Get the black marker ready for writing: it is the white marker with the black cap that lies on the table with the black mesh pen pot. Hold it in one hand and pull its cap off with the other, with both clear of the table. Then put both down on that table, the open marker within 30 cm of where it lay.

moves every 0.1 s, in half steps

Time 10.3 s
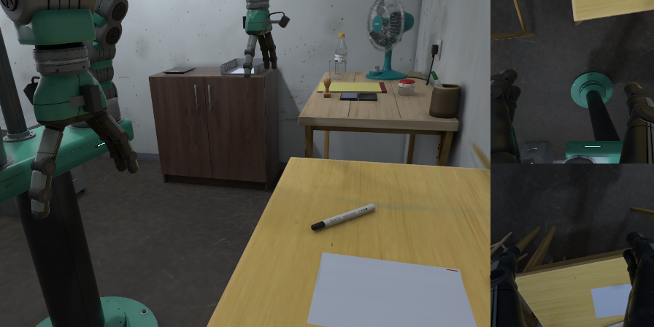C522 R443553368500600500544500590126t500425646i512574647m488574647e397460404 L506539515500600500456500410126t500575645i512426647m488426647e450450536

hold
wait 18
R506502503502504498500t500506500i500494500m500494500
R513504505504508498500t500512500i500489500m500489500
R523508511506514497500t500511500i500489500m500489500
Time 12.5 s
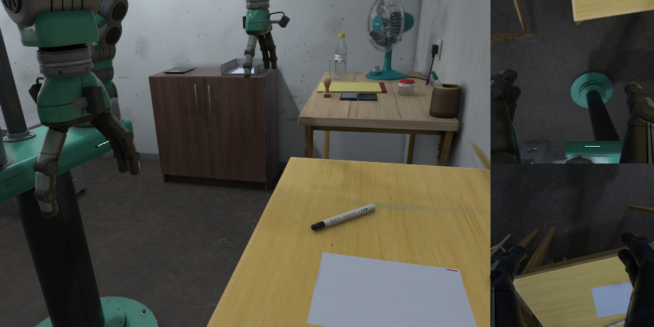C522 R445554369501600502548498588114t500434646i512565647m488565647e397460403 L506539515500600500456500410126t500575645i512426647m488426647e450450536

R535512514511522495500t500509499i500490499m500490499
R544514517513528491500t500507500i500489500m500489500
R550516522515532492500t500506500i500489500m500489500
R550518522515534492500t500506500i500488500m500488500
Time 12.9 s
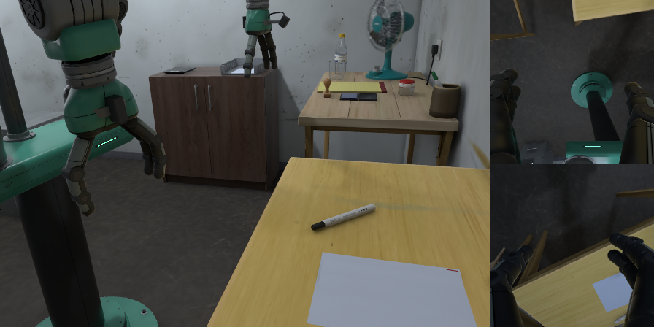C522 R455557373507599511565487575091t500443646i512552647m488552647e401464400 L506539515500600500456500410126t500575645i512426647m488426647e450450536

R552520522515534492500t500506499i500489497m500489497
R552520522515534492500t500507499i500489492m500489492
R554518524517534492500t500508500i500487486m500487486
R554518524517534492500t500509497i500488487m500488487
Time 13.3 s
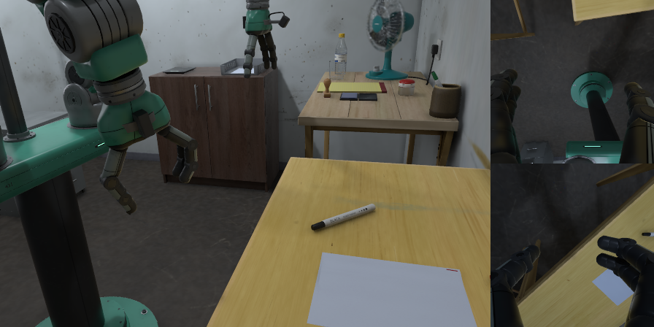C522 R465561378514597519579477557069t500451645i512537639m488537639e406470398 L506539515500600500456500410126t500575645i512426647m488426647e450450536

R552518522517534492500t500509494i500489492m500489492
R552520524517534494500t500509490i500490497m500490497
R552520526519534496500t500512487i500494499m500494499
R552522526519534496500t500511490i500495499m500495499
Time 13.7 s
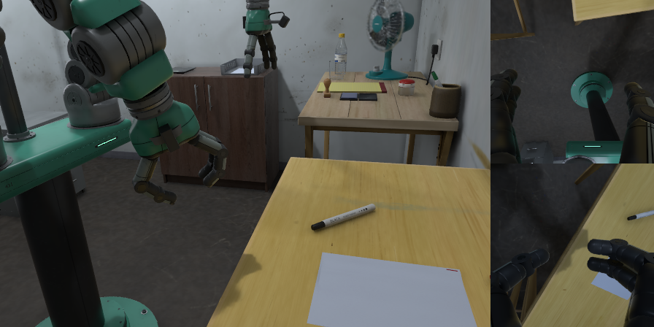C522 R476564383524594526589468533043t500464635i512525631m488525631e410476397 L506539516500600500456500410126t500575645i512426647m488426647e450450536

R554520524517534494500t500508495i500496500m500496500
R556518524517532494500t500506499
R556518524519532496500t500505500
R556520524519534496500t500506500
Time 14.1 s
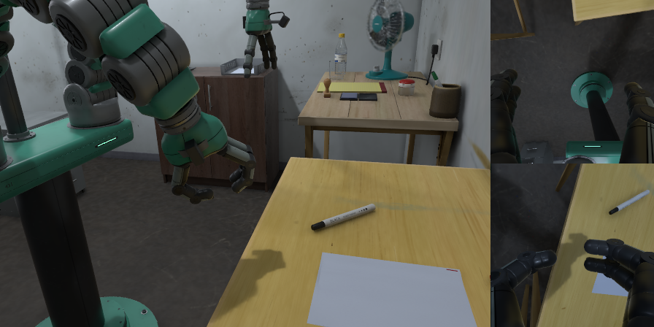C522 R489569389534588532593464503029t500475630i512521631m488521631e415483397 L506539515500600500456500410126t500575645i512426647m488426647e450450536

R556520524519534496500t500505499i500499499m500499499
R556520526519534496500t500502500i500501500m500501500
R556520524519534496500i500501500m500501500
R558518524517534496500
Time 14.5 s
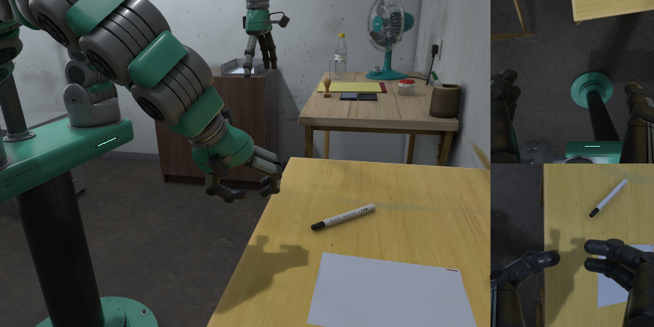C522 R501574394543583535590464475026t500478630i512521630m488521630e420489398 L506539515500600500456500410126t500575645i512426647m488426647e450450536

R556518524518532498500
R557518526518532498500
R558520524519534496500
R557526528519532496500
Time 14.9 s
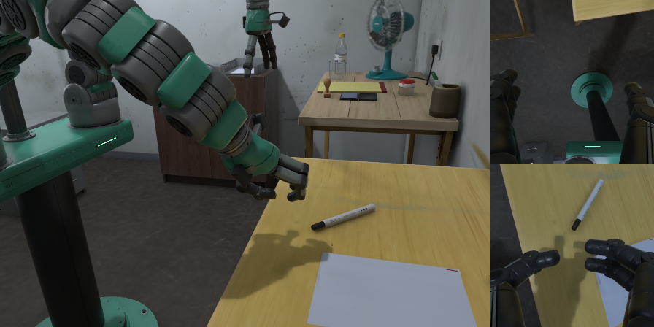C522 R512577399551579535582468453027t500478630i512521631m488521631e426496402 L506539516500600500456500410126t500575645i512426647m488426647e450450536

R556530526519532496500
R554536524517530496500
R552542524514526498500
R546544523512522497500
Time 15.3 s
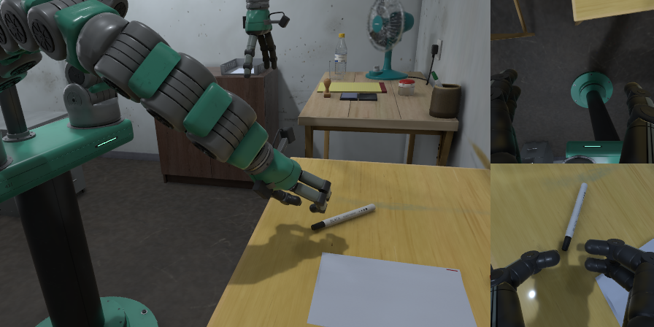C522 R525586405560573533568475431027t500478630i512521631m488521631e432504406 L506539515500600500456500410126t500575645i512426647m488426647e450450536

R536542518510518497500
R525532513506514497500
R517520508504510498500
R508510505
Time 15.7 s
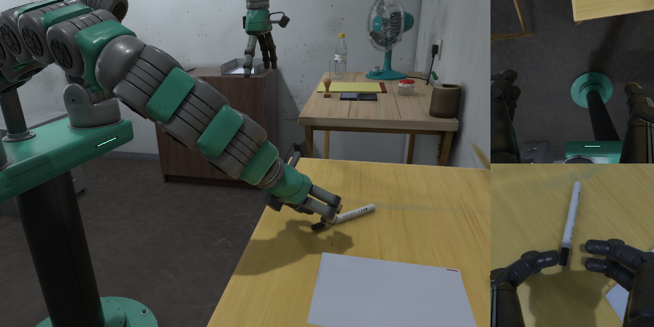C522 R530591407563571531562478425027t500478630i512521631m488521631e436511409 L506539515500600500456500410126t500575645i512426647m488426647e450450536

hold
hold
hold
R502500500
R502502502
